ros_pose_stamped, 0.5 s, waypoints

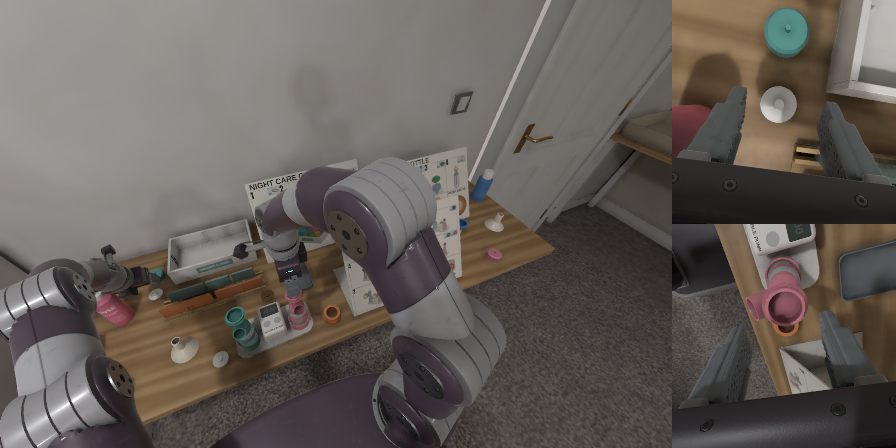R 393 -61 248, 2 0 -100, 100 -5 2, 58. L 657 356 90, 47 0 -88, 0 -100 0, 61. Base. Camera 18 -29 811, 65 -27 -71, -38 -93 0
right_pose: {position: {x: 0.3934, y: -0.0613, z: 0.2475}, orientation: {x: 0.725, y: 0.688, z: 0.009, w: 0.006}}
right_gripper: {position: 0.0584}
left_pose: {position: {x: 0.6571, y: 0.3563, z: 0.0899}, orientation: {x: 0.970, y: -0.002, z: 0.244, w: 0.002}}
left_gripper: {position: 0.0610}
base: {forward: 0.0000, left: 0.0000, turn_left: 0.000}

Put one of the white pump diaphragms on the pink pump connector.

right_pose: {position: {x: 0.3933, y: -0.0617, z: 0.2473}, orientation: {x: 0.724, y: 0.689, z: 0.011, w: 0.006}}
left_pose: {position: {x: 0.6691, y: 0.3565, z: 0.0672}, orientation: {x: 0.970, y: -0.002, z: 0.243, w: 0.002}}
left_gripper: {position: 0.0509}
base: {forward: 0.0000, left: 0.0005, turn_left: 0.000}
